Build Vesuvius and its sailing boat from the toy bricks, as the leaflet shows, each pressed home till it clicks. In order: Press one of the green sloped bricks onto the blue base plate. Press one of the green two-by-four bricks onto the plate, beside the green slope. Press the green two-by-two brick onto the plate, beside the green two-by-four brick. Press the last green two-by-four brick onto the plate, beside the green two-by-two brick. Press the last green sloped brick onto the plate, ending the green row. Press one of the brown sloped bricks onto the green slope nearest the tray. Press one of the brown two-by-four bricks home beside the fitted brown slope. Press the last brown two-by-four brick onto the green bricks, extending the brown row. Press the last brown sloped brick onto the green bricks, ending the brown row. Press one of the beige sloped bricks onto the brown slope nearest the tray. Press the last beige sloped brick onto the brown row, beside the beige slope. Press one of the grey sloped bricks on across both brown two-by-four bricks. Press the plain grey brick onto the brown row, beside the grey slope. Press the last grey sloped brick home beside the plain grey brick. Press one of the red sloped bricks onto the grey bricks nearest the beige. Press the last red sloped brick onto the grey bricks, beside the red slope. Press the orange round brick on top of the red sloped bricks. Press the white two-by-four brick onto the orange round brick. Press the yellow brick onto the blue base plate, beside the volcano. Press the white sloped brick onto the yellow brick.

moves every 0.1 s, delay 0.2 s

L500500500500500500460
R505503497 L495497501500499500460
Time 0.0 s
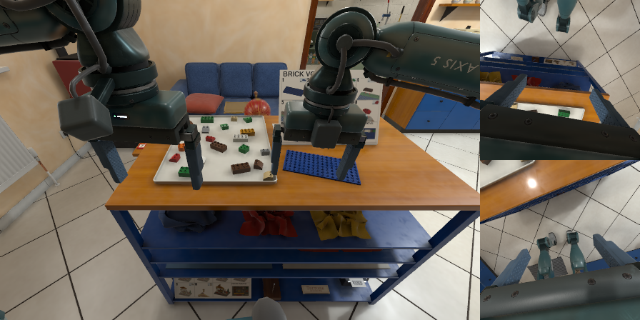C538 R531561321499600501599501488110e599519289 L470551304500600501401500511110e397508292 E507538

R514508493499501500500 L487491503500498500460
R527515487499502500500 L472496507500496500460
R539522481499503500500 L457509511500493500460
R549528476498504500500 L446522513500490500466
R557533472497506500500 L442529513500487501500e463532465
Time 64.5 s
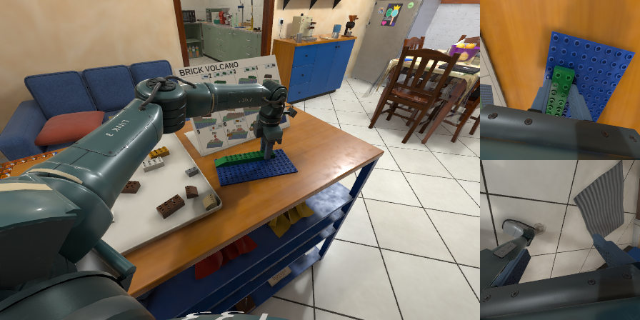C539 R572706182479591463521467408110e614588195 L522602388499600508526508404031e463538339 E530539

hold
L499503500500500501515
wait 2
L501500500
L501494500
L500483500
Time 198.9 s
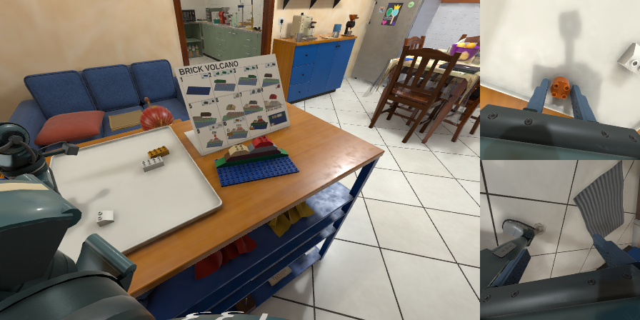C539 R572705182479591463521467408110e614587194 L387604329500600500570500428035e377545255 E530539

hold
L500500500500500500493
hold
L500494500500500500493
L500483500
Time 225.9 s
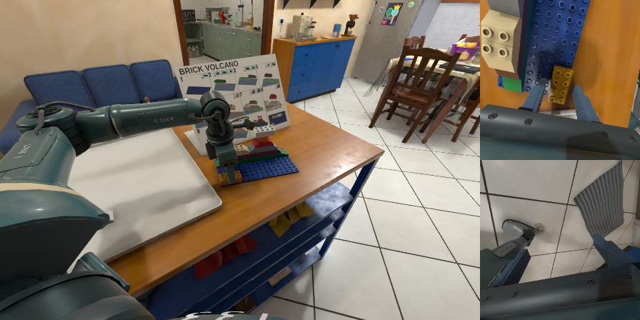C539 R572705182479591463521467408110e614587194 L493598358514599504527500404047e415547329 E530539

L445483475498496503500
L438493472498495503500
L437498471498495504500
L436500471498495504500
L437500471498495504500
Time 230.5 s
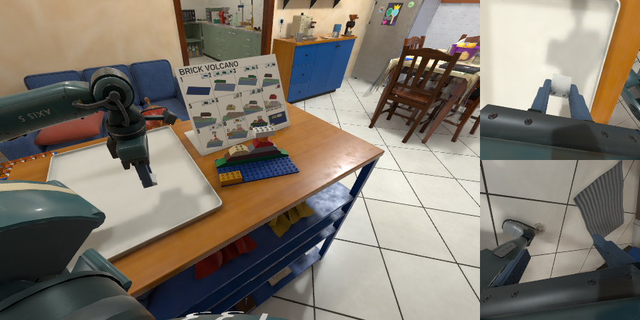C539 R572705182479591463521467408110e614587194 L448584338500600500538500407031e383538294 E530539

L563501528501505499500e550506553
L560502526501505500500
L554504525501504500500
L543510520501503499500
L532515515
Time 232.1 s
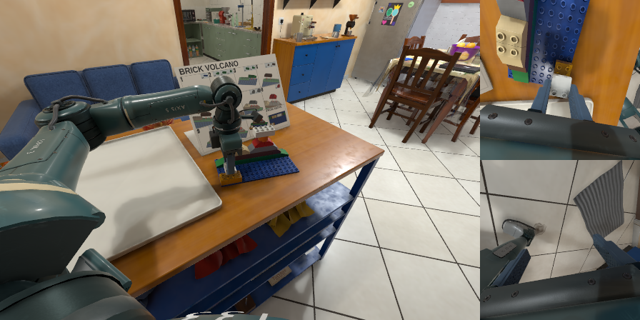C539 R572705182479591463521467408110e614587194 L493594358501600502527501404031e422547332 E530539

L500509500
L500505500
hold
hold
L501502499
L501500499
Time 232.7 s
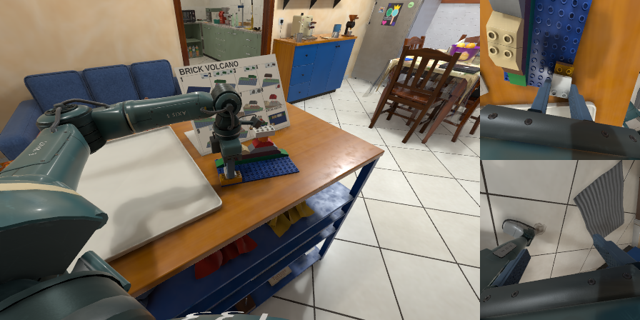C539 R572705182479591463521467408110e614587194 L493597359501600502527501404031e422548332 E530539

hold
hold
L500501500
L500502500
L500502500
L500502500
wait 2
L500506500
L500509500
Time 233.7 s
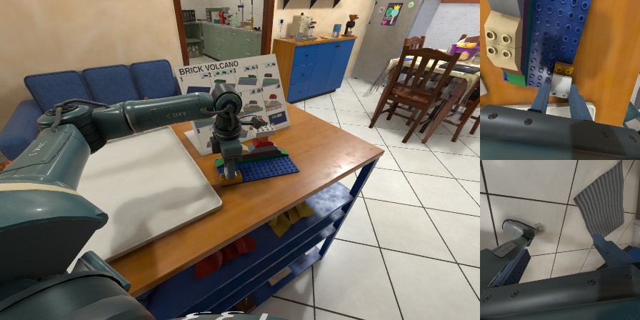C539 R572705182479591463521467408110e614587194 L493597358501600502527502404031e422548332 E530539

L500512500
L500513500
L500514500
hold
L499509500
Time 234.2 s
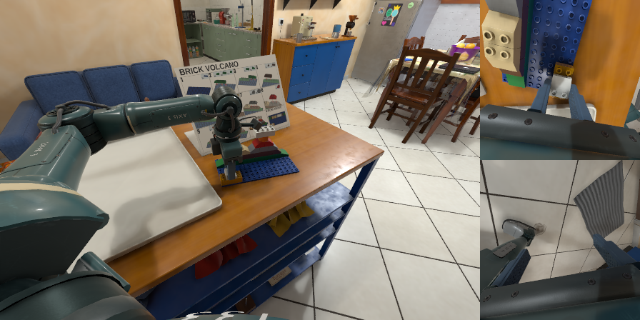C539 R572705182479591463521468408110e614587195 L493598359501600502527502404031e422548333 E530539

L499506500
L499503500
L499501500
hold
hold
L500501500499500500515
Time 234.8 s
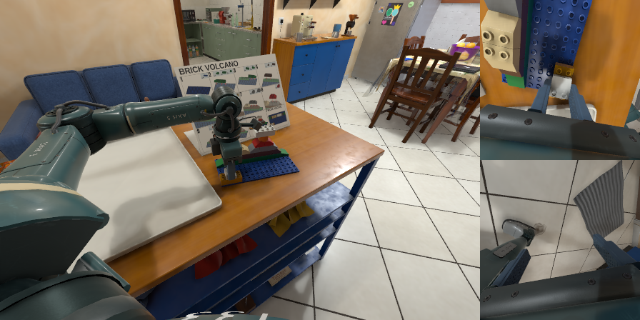C539 R572705182479591463521467408110e614587194 L493598358501600502527502404031e421548332 E530539

hold
L500500500
hold
L500494500
L500486500
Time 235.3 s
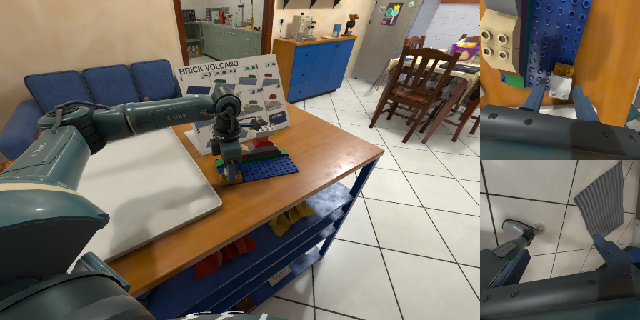C539 R572705182479591463521467408110e614587194 L493598358501600501527501404046e421548332 E530539

L501473500500502500500
L501462500500507501500
L504454499500514501500
L508452497500521501500e512481506
L513456495499524501500e517476506
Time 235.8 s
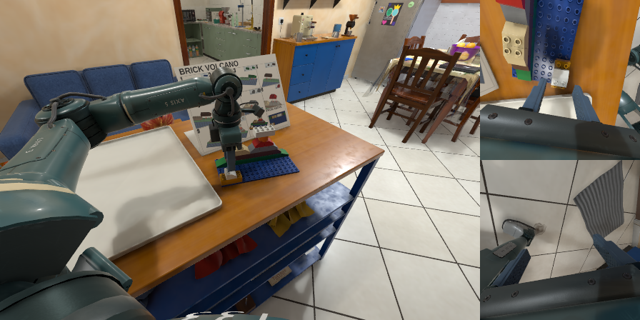C539 R572705182479591463521467408110e614587194 L494583358501600501517501401046e423543333 E530539

L518463494499523501500e519473506
L520471493499519500500e520475505
L520477493499514500500e518476503
L517484494499509500500e516481502
L513489496500505500500e512486501
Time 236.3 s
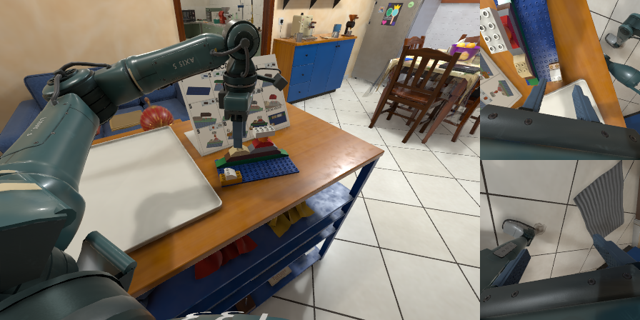C539 R572705182479591463521467408110e614587194 L502565355500600500480500402046e432531336 E530539

L508494497500503500500e506491500
L504497499
hold
hold
hold
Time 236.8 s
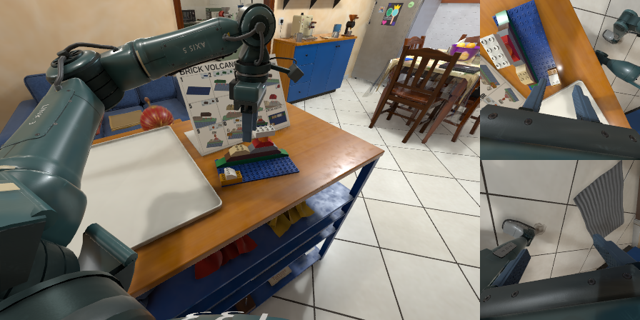C539 R572705182479591463521467408110e614587194 L506561353500600500475500403046e436527336 E530539

hold
hold
hold
hold
hold
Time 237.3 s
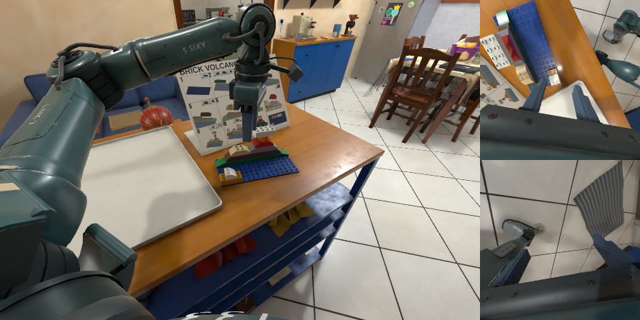C539 R572705182479591463521467408110e614587194 L506561353500600500475500403046e436527336 E530539

hold
hold
hold
hold
hold
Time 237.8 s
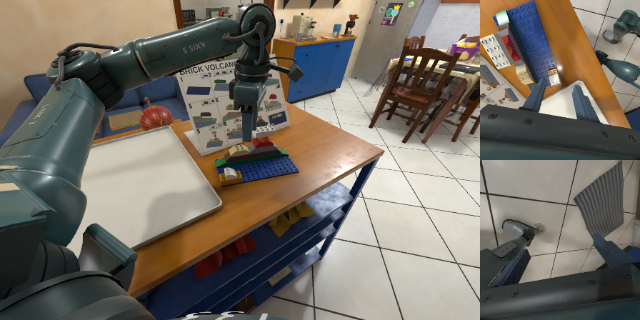C539 R572705182479591463521467408110e614587194 L506561353500600500475500403046e436527336 E530539

done
